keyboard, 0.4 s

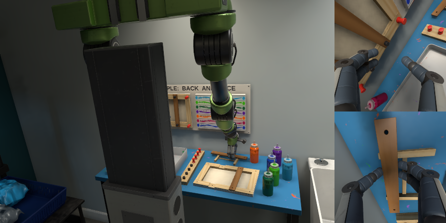R 336 781 1430, 4 100 6, -52 7 -85, 26, tips 0 -21 145, 12 22 146, -12 21 146. L -46 562 1548, 52 64 56, 14 59 -80, 46, tips 0 32 145, 12 -31 147, -12 -31 147. Base. Camera 805, -3 30 95, 100 10 0

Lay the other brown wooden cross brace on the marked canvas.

R> a3 r19 s2 e2 x16 thumb 0 5 -2 index 0 -4 -2 middle 0 -3 -2
